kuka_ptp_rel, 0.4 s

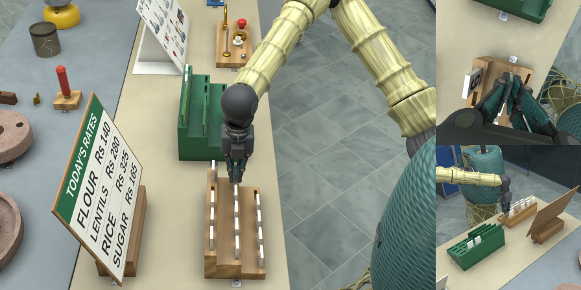R joints 131 40 62 123 -63 -75 -30, 575 -99 121, -1 0 -100, -98 -20 1, 6. Torso joints 474. Camera 459 763 1027, 14 -72 -68, -98 -21 2

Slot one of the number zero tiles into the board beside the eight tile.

PTP_REL {A1 2.75, A2 3.82, A3 1.52, A4 -4.63, A5 3.09, A6 -6.79, A7 -6.65}
GRIP(0.5)
